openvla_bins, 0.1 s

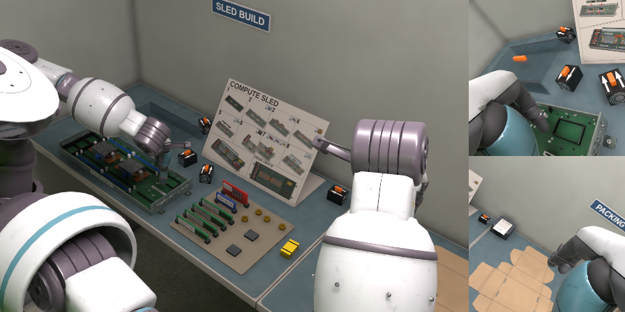R 252 113 857, -2 80 60, 67 -44 61, 119, tips 21 -14 152, 30 130 154, 6 130 155. L -228 52 1645, -3 80 60, 11 60 -79, 29, tips 21 -23 154, 22 -89 155, 8 -55 92. Base. Camera 1133, 2 -80 -60

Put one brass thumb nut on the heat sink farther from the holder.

128 128 128 128 128 128 255 128 128 128 128 128 128 128 128 128 146 132 126 128 139 136 56 128 134 128 128 128 128 128 128 128 128 128 128
